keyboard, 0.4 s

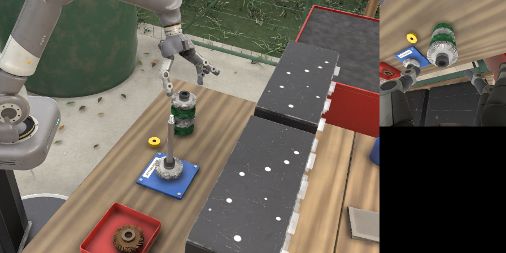R 39 810 1206, 27 89 -37, 80 0 60, 108, tips 0 -67 176, 30 125 157, 0 64 178, -30 122 159. Camera 1012, 4 64 77, 100 -7 0

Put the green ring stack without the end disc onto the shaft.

> f28
